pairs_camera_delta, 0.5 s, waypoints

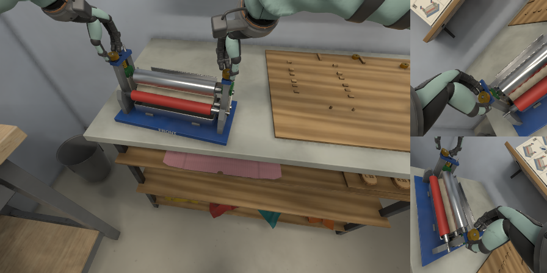R 48 -141 397, 0 64 77, -30 -73 61, 31, tips 12 17 105, 18 61 105, 3 61 105. L -221 -199 443, 2 62 79, -21 77 -60, 30, tips 13 -19 104, 18 -62 105, 3 -61 105. Base. Head 0 34. Camera 403, 0 -62 -78

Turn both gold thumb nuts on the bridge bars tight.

R: position x=+3 y=+1 z=+3 rotation rx=-0.5 ry=-37.4 rz=-46.4 thumb thumb_x=-1 thumb_y=-1 thumb_z=+0 index index_x=+0 index_y=+0 index_z=+0 middle middle_x=+0 middle_y=+0 middle_z=+0 | L: position x=+1 y=+0 z=+4 rotation rx=+0.3 ry=-37.0 rz=-46.5 grip=+1 thumb thumb_x=+0 thumb_y=+0 thumb_z=+0 index index_x=+0 index_y=+1 index_z=+0 middle middle_x=+1 middle_y=+0 middle_z=-1 | base forward=+0 left=+0 turn_left=+0.0
